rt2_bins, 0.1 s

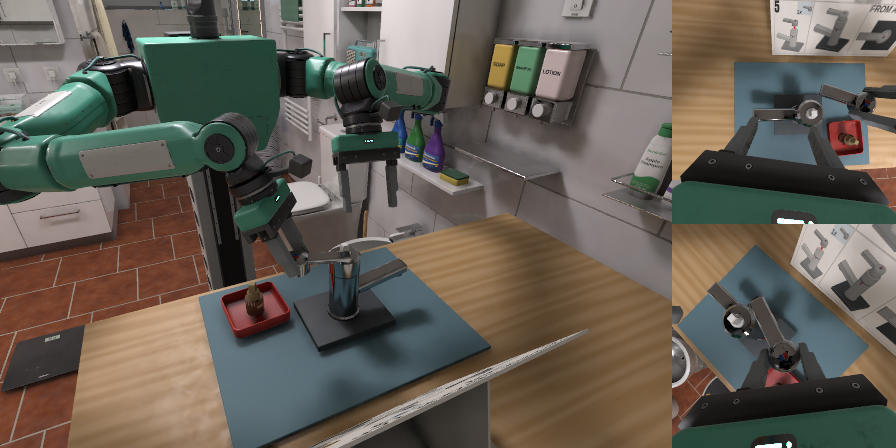R 708 -48 182, 28 33 -90, 76 -65 0, 43. L 678 112 232, 39 -10 -91, -25 -97 -1, 74. Base. Camera 1172 -239 531, -76 43 -49, 49 87 1

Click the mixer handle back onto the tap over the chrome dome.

0 124 140 134 128 128 141 178 127 146 129 128 128 128 83 128 128 128
